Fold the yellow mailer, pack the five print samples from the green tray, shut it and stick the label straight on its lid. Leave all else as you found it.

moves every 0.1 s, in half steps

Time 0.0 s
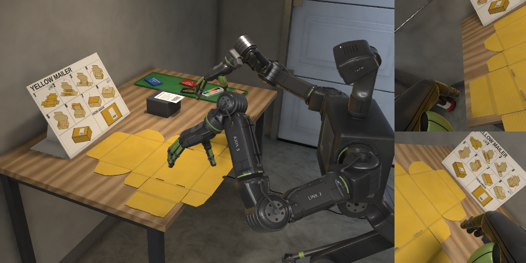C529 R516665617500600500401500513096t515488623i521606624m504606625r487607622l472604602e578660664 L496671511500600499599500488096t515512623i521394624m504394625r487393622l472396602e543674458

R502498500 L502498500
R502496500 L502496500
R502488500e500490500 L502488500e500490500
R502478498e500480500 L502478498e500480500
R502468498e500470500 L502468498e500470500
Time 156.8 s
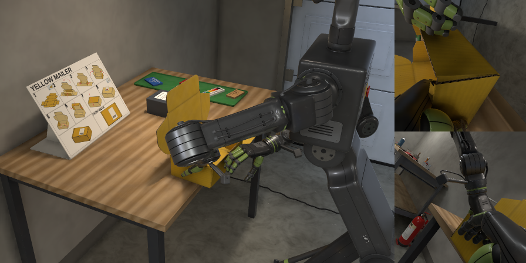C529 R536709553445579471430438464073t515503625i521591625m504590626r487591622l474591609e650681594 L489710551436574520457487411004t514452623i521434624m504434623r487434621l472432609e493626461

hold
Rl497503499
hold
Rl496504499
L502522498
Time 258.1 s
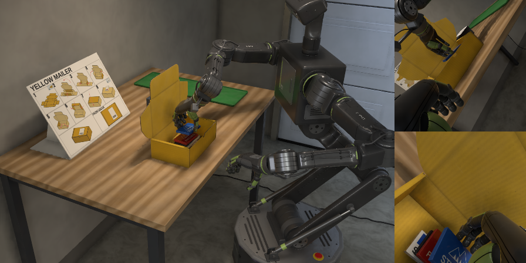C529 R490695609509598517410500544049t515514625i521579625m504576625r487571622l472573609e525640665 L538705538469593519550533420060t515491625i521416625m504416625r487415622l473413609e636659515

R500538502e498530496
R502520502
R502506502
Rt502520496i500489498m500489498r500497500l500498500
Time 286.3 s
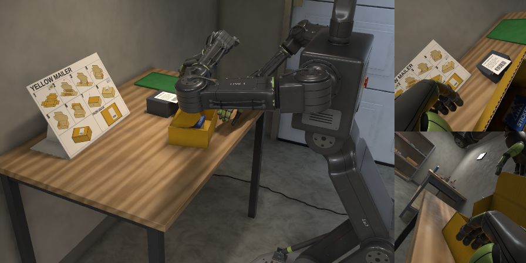C529 R534701639462580454449440438050t515514624i521579625m504579625r487580621l473582609e612623680 L498652614491599508574512434060t516490624i521415625m504415625r487414622l473412609e497621522

R500500498 L498498498t500501500
hold
Lt499500500
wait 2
Rt503502501i500503500m500501500 Lt499501500
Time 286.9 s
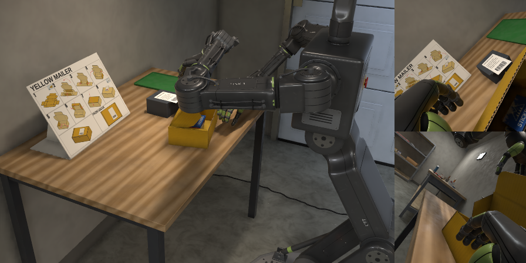C529 R534702639462580454449440438050t515514624i521579625m504579625r487580621l473582609e612623680 L498652614491599508574512434061t516491624i521415625m504415625r487414622l473412609e497622522

Rt528516499i501516499m500510502r500504501
Rt549538487i503538492m500530502r499514501l497506498
Rt549558470i505552480m500552492r497538495l492521492
Rt522567457i504541478m500556480r496550484l490530485
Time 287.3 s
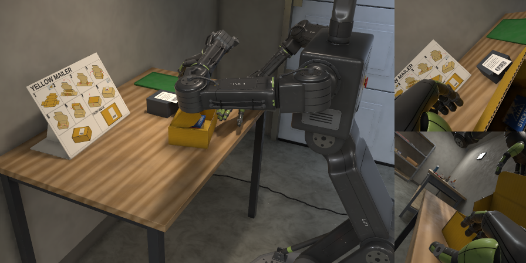C529 R534702639462580454449440438051t564548613i524617618m504610627r486597622l470590607e612623680 L498652614491599508574512434062t515492624i521415625m504415625r487414622l473412609e497622522

Rt493555462i503522484m500537481r497541481l492527484
Rt484532477i501508492l495518486
R500498498t488512493i501507493m500509491r499510491l497510490
Rt493504499m500507493r499506494l498506493
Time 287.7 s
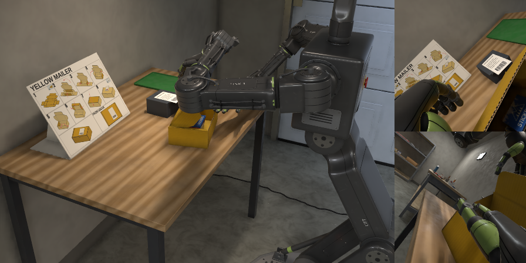C529 R534702639462580454449440438027t559602575i526640600m504648607r483638603l461619589e612623680 L498652614491599508574512434062t515492624i521415625m504415625r487414622l473412609e497622522

R501498510 L496496492
R506496534504498498500t498502499r500503498e512502501 L487492483
R509494561506498494500t501500499e522506501 L479484483
R510492583508500494500t501500499r500502499e520504501 L470476490
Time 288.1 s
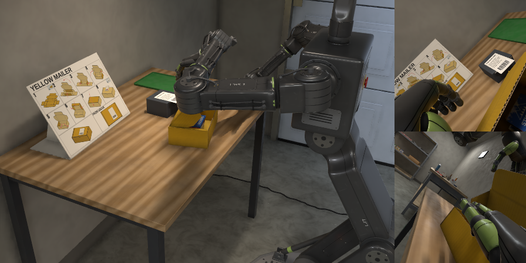C529 R535701647463582455448442437030t556603575i527643597m504654602r483644599l460622585e614624680 L495650612491599508574512434062t515492624i521415625m504415625r487414622l473412609e496621520

R511494593508500492500r500501499e504500500 L468478500
R509494597510498493500r500501499 L470488506500498500500
R503494594513498491500t499501500 L480498505
R497496594513498489500 L490500499
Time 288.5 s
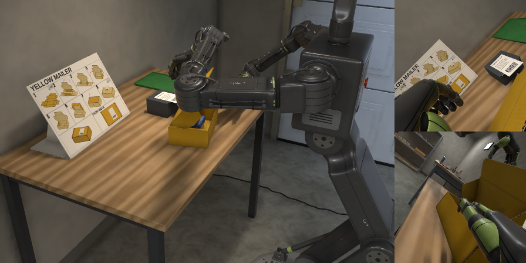C529 R537701669469587461446450432030t557603574i527643597m504654602r482645598l460622585e613623680 L489648614491599508575512435062t515492624i521415625m504415625r487414622l473412609e496619520

R489498590515498489500
R484502585517498489500t499500500
R480510573517498487500
R480530545517498487500 L502498498
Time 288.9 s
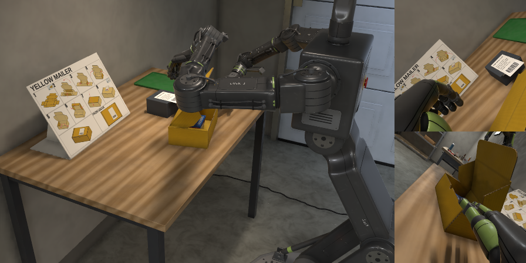C529 R535702689477593471443463427030t557603574i527643597m504654602r482645598l460622585e600628677 L488648613491599508575512435062t515492624i521415625m504415625r487414622l473412609e496620519

R479546517517496489500
R480554495515496491500t499501500
R483546481512498493500t501500500
R489524473t501500500
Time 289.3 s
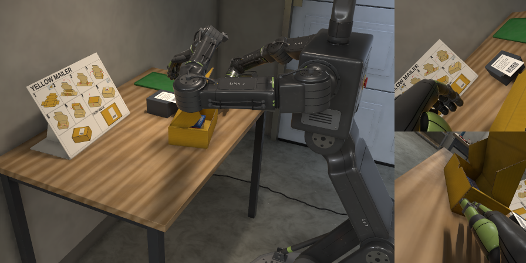C529 R530713690485597480442475422030t556604574i527643597m504654602r482645598l460622585e589638670 L488648614491599508575512435062t515492624i521415625m504415625r487414622l473412609e496619520

R495504472
R499498482t501500500
Rm501499500
Rm501500500
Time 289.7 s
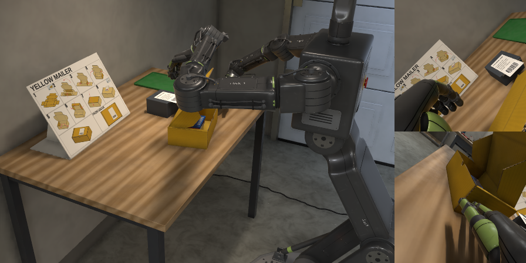C529 R529714687485597481442476422030t557603574i527643597m504653602r482645598l460622585e590635672 L488648614491599508575512435062t515492624i521415625m504415625r487414622l473412609e496619520

hold
Rt498501500
Rm500501498
R504494492
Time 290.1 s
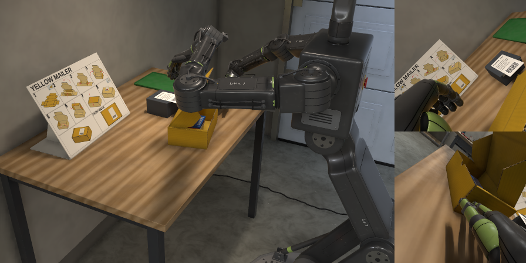C529 R529715687485597480442476422029t556604574i527643597m505653603r482645598l460622585e590635672 L488648614491599508575512435062t515492624i521415625m504415625r487414622l473412609e496619520

R504492492t501500500 L502496496
hold
Rm500501500 L502498496
Rt499500500
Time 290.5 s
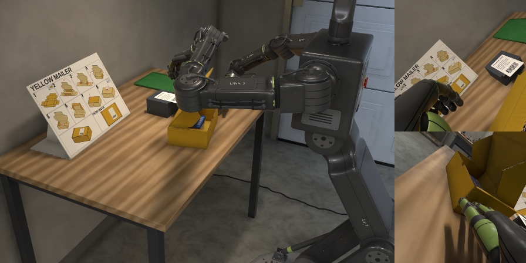C529 R530714687485597481442476422030t557604574i527643597m504653602r482645598l460622585e592634673 L488648614491599508575512435062t515492624i521415625m504415625r487414622l473412609e496619520

Rt499500500m500501499
Rt499500500
R501496486m501502496
R501496472500502500500m500502498
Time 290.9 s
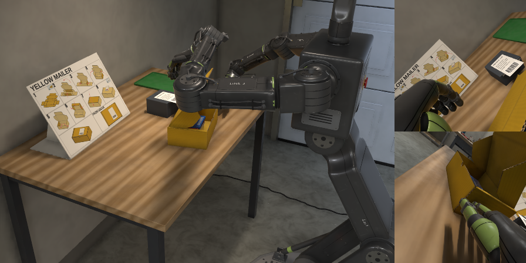C529 R529714686485597481442476422029t556604574i527643597m504652604r482645598l460622585e592633673 L488648613491599508575512435062t515492624i521415625m504415625r487414622l473412609e496619520

R502496460500504500500
R502496456502506500500m501502498
R504496456502508500500m501502498
R506496456500508500500m502502497
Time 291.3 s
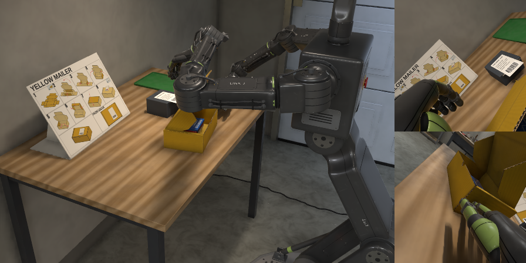C529 R530714677485597482438476425030t556604574i527643597m504653603r482645598l460622585e599627677 L488648614491599508575512435062t515492624i521415625m504415625r487414622l473412609e496619520

R506496456500506500500e530494510
R504496458500506500500m501502497e528502507
R504496458500506502500m500500498e522496505
R504496456500508502500m500499499e516492505
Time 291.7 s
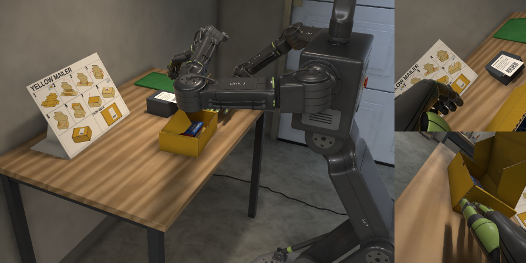C529 R530714668484597482434476428030t556604574i527643597m505654601r482645598l460622585e605625679 L488648614491599508575512435062t515492624i521415625m504415625r487414622l473412609e496619520

R504496458500508500500m500499500e512496505
R502496460500506500500m501502497
R504496470m501503496
R503496484500502500500m501503497
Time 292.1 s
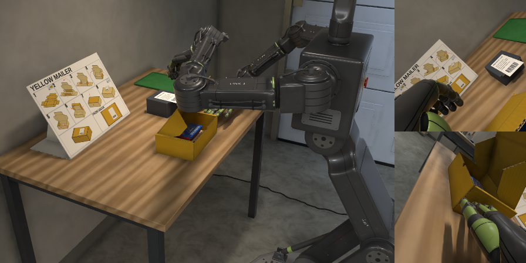C529 R531714661483597483431476432030t556604574i527643597m505655599r482645598l460622585e608623680 L488648613491599508575512435062t515492624i521415625m504415625r487414622l473412609e496620520

Rm500499503
Rm500498504
Rm500497504
R500498498m500499502
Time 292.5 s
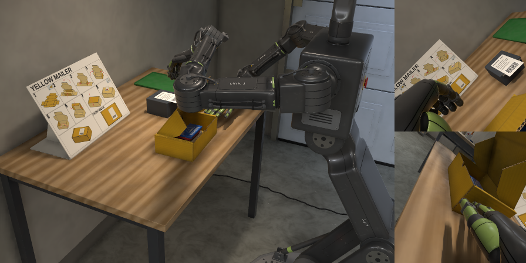C529 R531714660483597483431476432030t556604574i527643597m505653602r482645598l460622585e608623680 L488648614491599508575512435062t515492624i521415625m504415625r487414622l473412609e496620520

R500498496
R497498484m499500500
R491498472
R490496465m500501499
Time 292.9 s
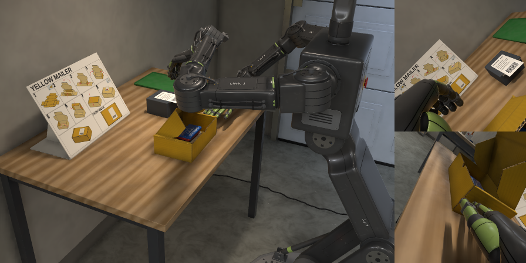C529 R530714658483597483431476432029t556604574i527643597m504653602r482645598l460622585e608623680 L488648614491599508575512435062t515492624i521415625m504415625r487414622l473412609e496620520

R490496467m500501499
R495492482m501501499
R504488494500500502500m501501498
R520480493494500508500m501500499
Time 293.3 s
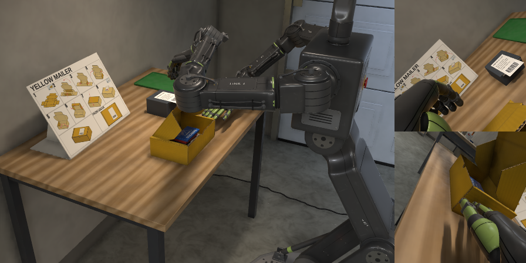C529 R529713654483597483431476432030t556604574i527643597m505654602r482645598l460622585e607623680 L488648613491599508575512435062t515492624i521415625m504415625r487414622l473412609e496620520

R531472482487502513500
R538468470483502517500m500500501
R534470462481500519500
R514482463477494521500
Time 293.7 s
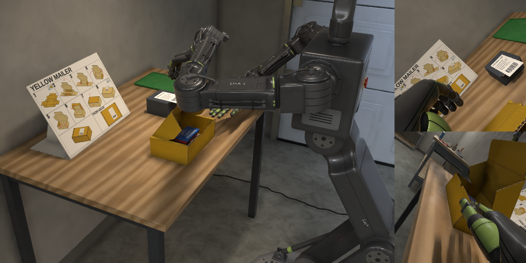C529 R535707649473593474433462436030t556604574i527643597m505654601r482645598l460622585e620625681 L489648614491599508575512435062t515492624i521415625m504415625r487414622l473412609e496619520

R494496468477490521500m500499500
R481504475479488519500
R481504479483488515500
R489502485489494509500
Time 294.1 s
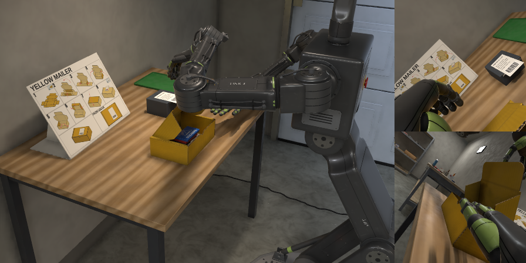C529 R532707642462581456447441439030t556604574i527643597m505653602r482645598l460622585e617633679 L488648614491599508575512435062t515492624i521415625m504415625r487414622l473412609e496620520

hold
hold
hold
hold
